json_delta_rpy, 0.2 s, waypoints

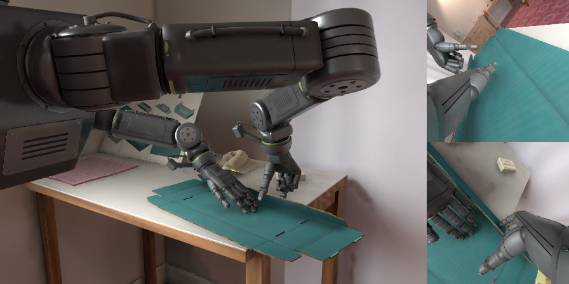R 492 -266 784, -33 4 -94, 93 -13 -33, 61, tips 13 -11 103, 13 88 104, 5 37 63, -8 34 56, -18 33 50. L 493 -134 726, 8 -8 -99, 16 99 -6, 24, tips 46 -87 62, 22 -119 83, 3 -129 86, -15 -121 82, -33 -103 72. Base. Camera -263 -597 1082, 82 53 -20, 54 -84 -1

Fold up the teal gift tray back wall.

{"right": {"position": {"x": -2.6, "y": 0.5, "z": -2.1}, "rotation": {"roll": 0.5, "pitch": 1.7, "yaw": 0.5}, "grip": 0.57, "thumb": {"thumb_x": 0.1, "thumb_y": 0.0, "thumb_z": 0.1}, "index": {"index_x": 1.0, "index_y": -12.5, "index_z": 3.0}, "middle": {"middle_x": 0.7, "middle_y": 0.2, "middle_z": -0.5}, "ring": {"ring_x": 0.2, "ring_y": -0.4, "ring_z": 0.2}, "little": {"little_x": 0.4, "little_y": 0.0, "little_z": -1.2}}, "left": {"position": {"x": -8.8, "y": 4.5, "z": -11.0}, "rotation": {"roll": 3.7, "pitch": -0.4, "yaw": 5.1}, "grip": 0.13, "thumb": {"thumb_x": 0.1, "thumb_y": 0.1, "thumb_z": 0.0}, "index": {"index_x": 1.0, "index_y": 2.0, "index_z": 2.5}, "middle": {"middle_x": 6.5, "middle_y": 21.2, "middle_z": 16.7}, "little": {"little_x": -0.1, "little_y": -0.4, "little_z": -1.3}}, "base": {"forward": -0.2, "left": 0.2, "turn_left": 0.0}}
